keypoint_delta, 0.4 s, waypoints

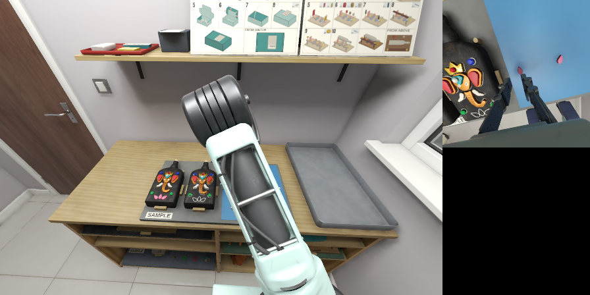R 30 644 491, 0 100 -1, 100 0 -6, 27. Base. Camera 734, 0 64 77, 100 0 0

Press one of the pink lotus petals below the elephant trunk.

R515529503499499495499500505 B500500500
